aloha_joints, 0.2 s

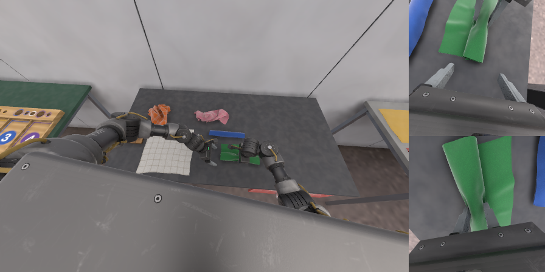R joints 17 9 -26 79 -59 -75 -13, 463 -138 828, 15 2 -99, 98 11 15, 31. L joints 48 22 -98 83 -28 -14 49, 431 17 844, 8 -56 -82, -99 -15 0, 100. Torso joints 944. Base. Head 12 60. Camera 115 14 1623, 49 10 -87, 21 -98 0
[0.842, 0.386, -1.707, 1.447, -0.485, -0.248, 0.850, 0.90, 0.290, 0.151, -0.459, 1.384, -1.023, -1.317, -0.231, 0.28, 0.944, 0.000, 0.000, 0.000, 0.210, 1.048]

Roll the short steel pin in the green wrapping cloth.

[0.842, 0.386, -1.707, 1.446, -0.485, -0.248, 0.850, 0.90, 0.368, 0.016, -0.238, 1.166, -1.238, -1.468, -0.234, 0.23, 0.944, 0.000, 0.000, 0.000, 0.210, 1.048]
